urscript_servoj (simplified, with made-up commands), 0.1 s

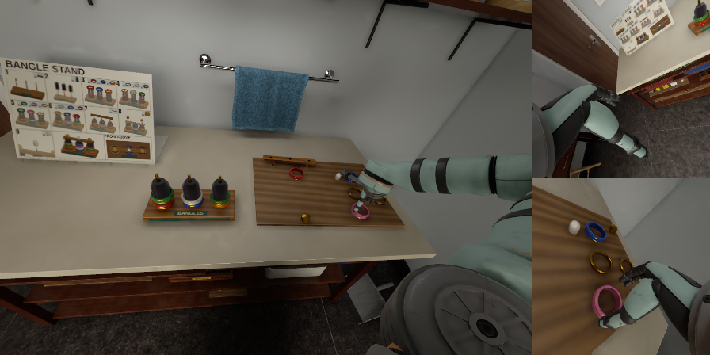R joints 94 120 -119 112 -146 73 -82, 322 -635 49, 1 0 -100, 1 -100 0, 68, tips 12 -1 104, 18 80 106, 3 80 106. L joints -24 84 79 131 134 -112 69, 337 399 306, 0 0 -100, -100 0 0, 81, tips 13 10 103, 18 -89 104, 3 -90 105. Torso joints 161. Base. Head -37 31. Camera 187 -55 521, 55 -51 -66, -58 -80 14
right: servoj([1.6392, 2.1028, -2.0754, 1.9529, -2.5566, 1.2659, -1.4336])
right: rq_move(39)
right: set_thumb([0.012, -0.001, 0.104])
right: set_index([0.018, 0.080, 0.106])
right: set_middle([0.003, 0.080, 0.106])
left: servoj([-0.4185, 1.4638, 1.3783, 2.2882, 2.3369, -1.9531, 1.2012])
left: rq_move(0)
left: set_thumb([0.013, 0.010, 0.103])
left: set_index([0.018, -0.089, 0.104])
left: set_middle([0.003, -0.090, 0.105])
set_torso([0.161])
set_base([0.000, 0.000, 0.0000])
set_head([-0.6418, 0.5405])

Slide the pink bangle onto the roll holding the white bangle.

right: servoj([1.6345, 2.1000, -2.0803, 1.9484, -2.5587, 1.2543, -1.4245])
right: rq_move(37)
right: set_thumb([0.012, -0.002, 0.104])
right: set_index([0.018, 0.080, 0.105])
set_head([-0.6403, 0.5410])
